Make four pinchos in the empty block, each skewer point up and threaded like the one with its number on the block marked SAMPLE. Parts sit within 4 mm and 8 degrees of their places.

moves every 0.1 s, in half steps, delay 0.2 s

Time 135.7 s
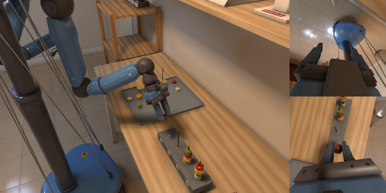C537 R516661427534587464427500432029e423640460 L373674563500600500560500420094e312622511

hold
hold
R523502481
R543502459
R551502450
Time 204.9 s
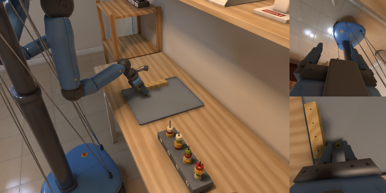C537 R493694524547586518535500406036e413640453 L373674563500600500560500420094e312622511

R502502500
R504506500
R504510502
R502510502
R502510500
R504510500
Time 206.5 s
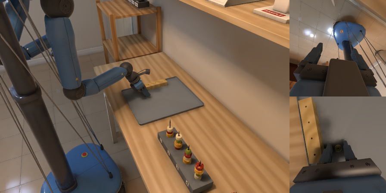C537 R495700524547587518535500406036e414640455 L373674563500600500560500420094e312622511

hold
hold
R500484500
R499466496500502500500
R501442478500510500500
R503424458500518500500
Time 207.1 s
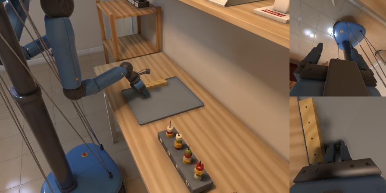C537 R495698524547587518535500406021e414640455 L373674563500600500560500420094e312622511

R505418430500526500500
R506422402498534500500
R506432384498540500500
R507442378500544500500
R510450374500550500500
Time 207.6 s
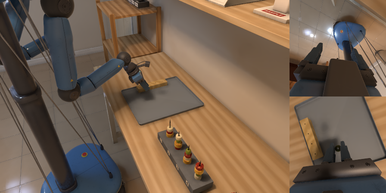C537 R496679509549587508516500401021e409639451 L373674563500600500560500420094e312622511

R510456370498556500500
R512460369498560500500
R514464371498560500500
R522472376498558500500
R529478383498552502500
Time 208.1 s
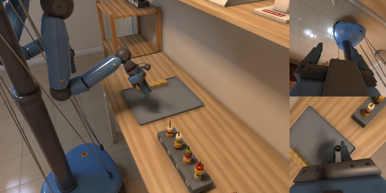C537 R499665474548587485468501405021e401638453 L373674563500600500560500420094e312622511

R532486403498540502500
R534494426498526500500
R528500451498514500500
R519502474
R509500489
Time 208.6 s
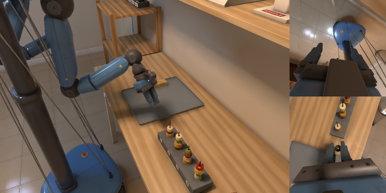C537 R506660446537587467433501426021e411640460 L373674563500600500560500420094e312622511

hold
R500500500
hold
R504500497
R523500481
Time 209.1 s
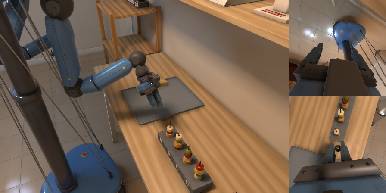C537 R508660443536587466431500427021e414640460 L373674563500600500560500420094e312622511

R541502463
R550502454
R550504454
R539506465
R525508477
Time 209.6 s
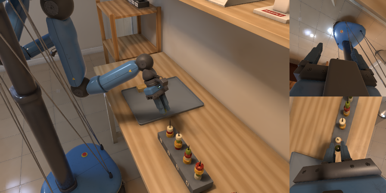C537 R516661436536587466431500427021e421640460 L373674563500600500560500420094e312622511

R511510489
R504512497
R500516500
R500520500
R500530500
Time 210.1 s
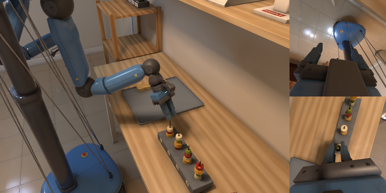C537 R523664430536587466431500427021e427640459 L373674563500600500560500420094e312622511

R500540500
R500544500
R500542500500500500514
R500528500
R500514500
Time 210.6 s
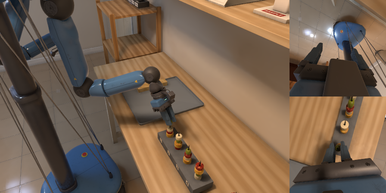C537 R523674430536587466431500427021e424640460 L373674563500600500560500420094e312622511

R500506500
hold
hold
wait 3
R493490507
R484478516
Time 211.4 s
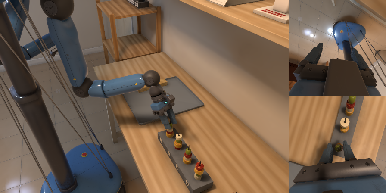C537 R523677430536587466431500427035e423640460 L373674563500600500560500420094e312622511

R468462530498500498500
R452448544497500496500
R441434555493500491500
R436428562487500488525
R436428561486500486500
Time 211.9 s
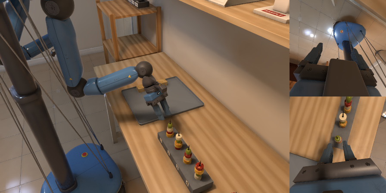C537 R514667438539585464431500427035e417640461 L373674563500600500560500420094e312622511

R441434555488502486500
R452444544489502489500
R466454532493500493500
R479468522
R488480513
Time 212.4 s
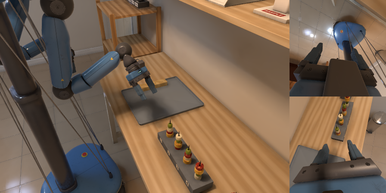C537 R499649453548575454431500428060e403639455 L373674563500600500560500420094e312622511

R495490505
hold
hold
hold
hold
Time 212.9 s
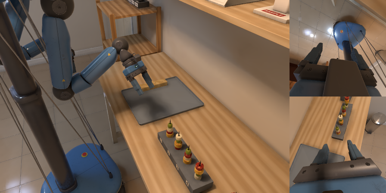C537 R496645455548575454431500428060e403639454 L373674563500600500560500420094e312622511

hold
hold
hold
hold
hold
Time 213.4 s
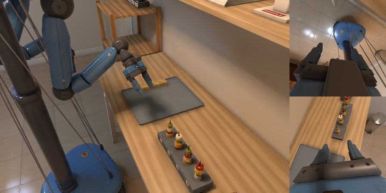C537 R496646455548575454431500428060e403639454 L373674563500600500560500420094e312622511

hold
hold
hold
hold
hold
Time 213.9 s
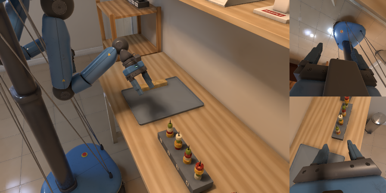C537 R496646455548575454431500428060e403639454 L373674563500600500560500420094e312622511

done
